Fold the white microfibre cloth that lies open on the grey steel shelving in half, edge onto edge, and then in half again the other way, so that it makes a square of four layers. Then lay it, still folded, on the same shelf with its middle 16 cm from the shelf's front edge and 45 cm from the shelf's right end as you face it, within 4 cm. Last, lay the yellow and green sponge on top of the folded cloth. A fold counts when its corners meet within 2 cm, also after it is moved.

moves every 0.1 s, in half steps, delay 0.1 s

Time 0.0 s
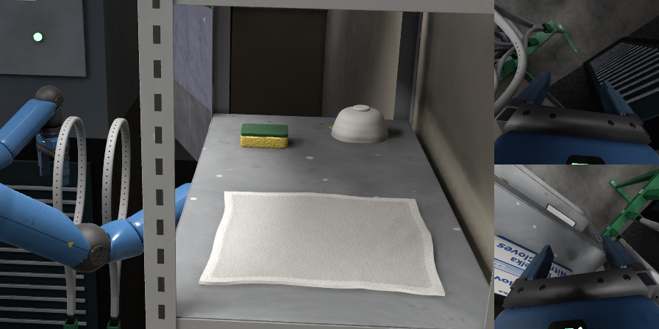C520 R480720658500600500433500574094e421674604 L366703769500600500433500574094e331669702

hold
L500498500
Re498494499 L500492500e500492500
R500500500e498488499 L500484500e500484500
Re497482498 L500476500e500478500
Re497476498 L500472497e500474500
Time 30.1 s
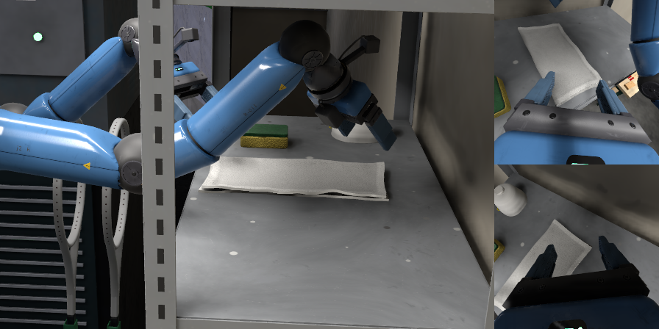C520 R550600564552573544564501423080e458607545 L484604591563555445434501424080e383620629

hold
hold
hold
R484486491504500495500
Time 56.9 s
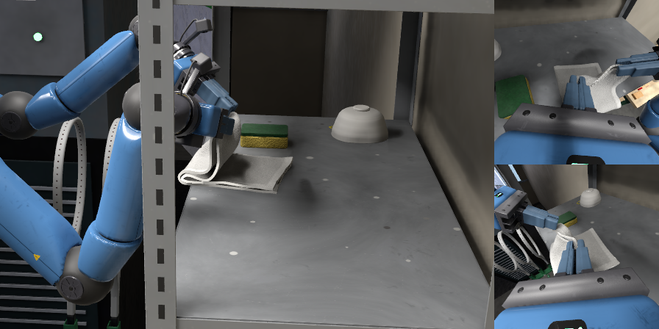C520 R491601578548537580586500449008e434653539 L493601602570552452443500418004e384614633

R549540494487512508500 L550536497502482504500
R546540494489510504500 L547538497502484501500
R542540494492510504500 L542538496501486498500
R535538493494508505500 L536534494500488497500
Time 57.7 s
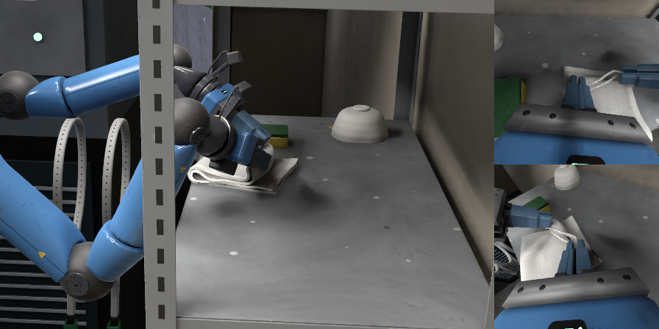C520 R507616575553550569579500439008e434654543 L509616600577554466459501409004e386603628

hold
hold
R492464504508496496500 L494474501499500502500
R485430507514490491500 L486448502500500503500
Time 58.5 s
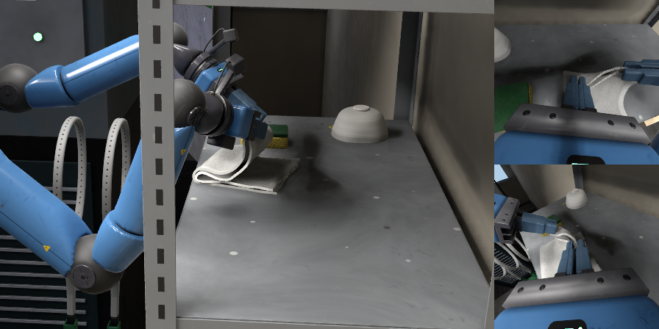C520 R505601577553539575582499443008e439649540 L506604601576555466459500409004e386599628

R523532492496506505500 L512528494
R523544492494508505500 L516534495500498497500
R518546493494508505500 L514534495
R512542494494508505500 L508532496498498499500
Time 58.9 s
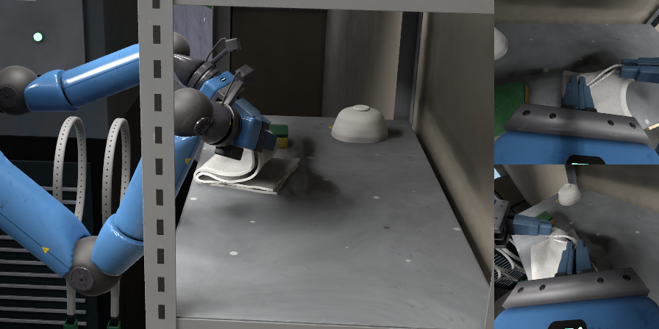C520 R510608575555543572580500440008e437651541 L508610600577554466460501408004e386600627

R508540496494508505500 L502528497
R504536498492506504500 L501526498500498500500
R501522498495504504500 L503516500
R501506498
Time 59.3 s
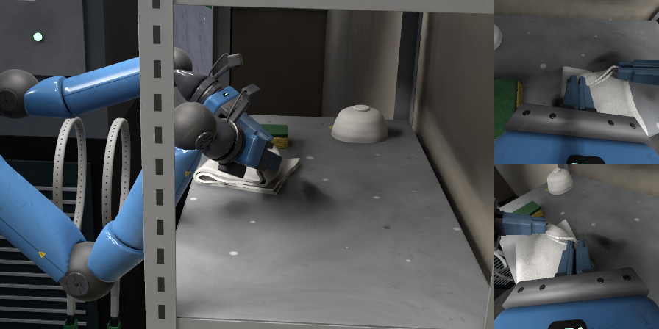C520 R512617574556549567577500436008e435654543 L510617599578553467461500408004e386601627

L500500500
hold
hold
hold
hold
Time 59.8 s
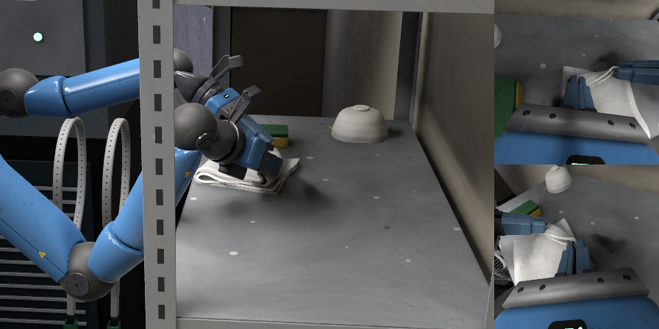C520 R512617574556549567576500436008e435654543 L510617599578553467461500408004e386601627

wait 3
R500498500500500500538 L500498500500500500540
L500496500500500500540
R501496498 L501496498500498500540
R503496500 L501496498500498500540
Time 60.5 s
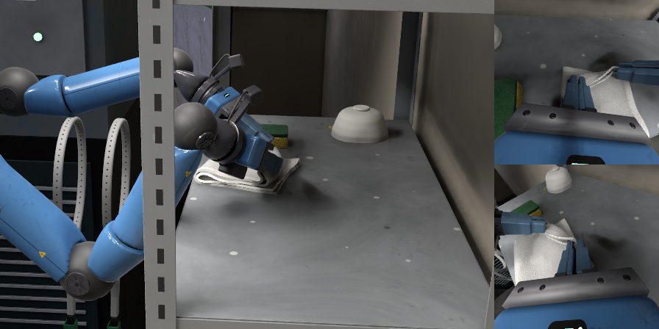C520 R512617574556549567577500436008e435654543 L510616599578553467461500408004e386600627

R501496498 L501496498500500500540
R501494498500500500530 L503492500500500497529
R502484497502504497500 L506484499498500493500
R504474495506508495511 L506476499496498489512
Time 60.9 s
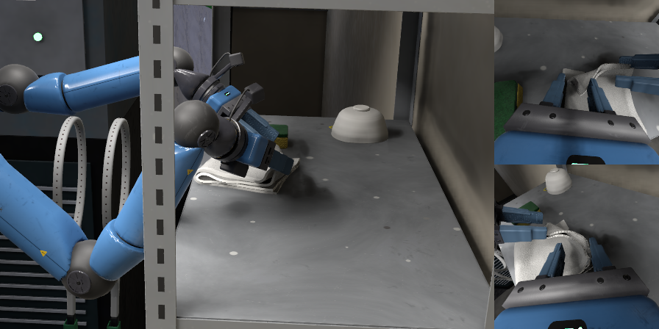C520 R513615574557548566576500435049e436653543 L511615599579551467461500408044e386599627

R501462488508512493500 L499464504493500485500
R496454482506514492514 L487456511493502485526
R486454475505512494500 L465456524496506495500
R477460471505510496507 L446462532500510503510
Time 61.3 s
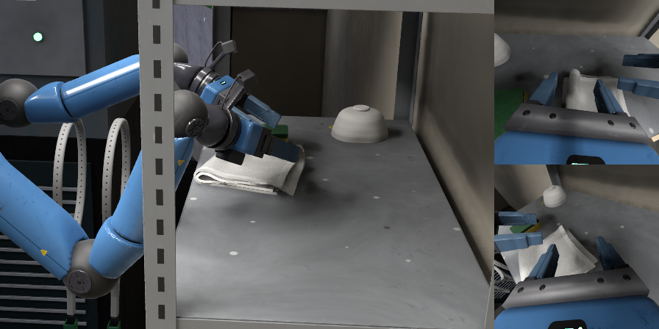C520 R513607570565542563570499429073e436652542 L509607600583543464460500408072e386607628

R476470475504508498500 L447472531502508504500
R483480483 L459482522500506503500
R493490490500502500500 L479490512
L495498504502500501500
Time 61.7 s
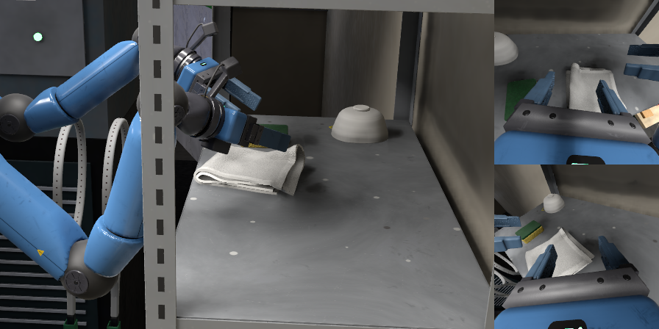C520 R508601566568540561567500425080e437651538 L499601607580545460456500410080e384616632

hold
R500500500
hold
hold
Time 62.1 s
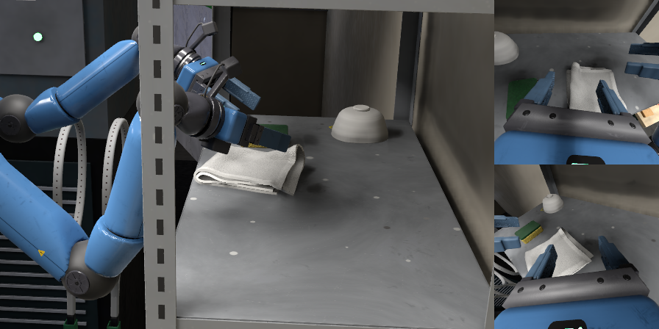C520 R508601565569540561566500425080e437651538 L500602606580546461456500410080e384616632

hold
R497498500
L499498502
hold
